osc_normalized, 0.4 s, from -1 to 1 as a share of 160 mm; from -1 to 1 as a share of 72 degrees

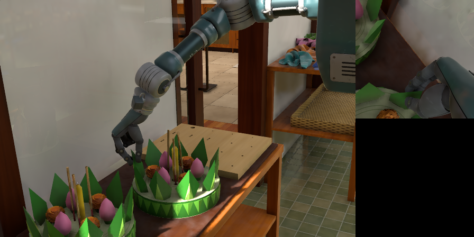R 576 77 112, -20 -5 -98, 93 30 -21, 4, tips 16 36 125, 24 55 126, 7 55 125, -10 41 61, -21 40 55. Base. Camera -67 937 601, 47 -81 -34, -87 -49 -4

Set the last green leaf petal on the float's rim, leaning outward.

[0.005, -0.001, 0.011, 0.000, 0.000, 0.000, 0.77, -0.005, -0.030, 0.001, 0.002, 0.030, 0.000, 0.000, 0.021, 0.009, 0.000, 0.000, 0.000, 0.000, 0.000, 0.000, 0.000, 0.000, 0.000]
